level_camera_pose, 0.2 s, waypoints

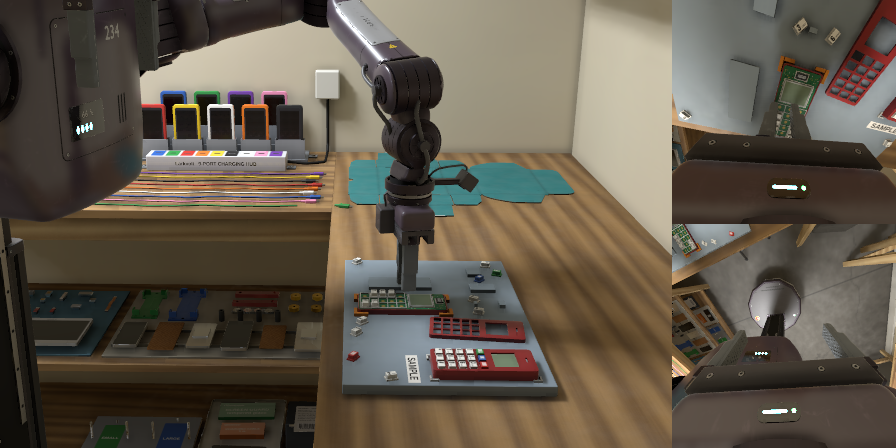R -222 129 889, 0 100 0, -29 0 -96, 110. L 103 476 1162, 0 100 0, 16 0 -99, 17. Base. Camera 530, 0 32 95, 100 0 0
R444532472500600500471500404110 L526619540500600500516500401017 B500500500

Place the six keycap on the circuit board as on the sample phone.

R445532472 L543619535500600500575500434017 B500499500
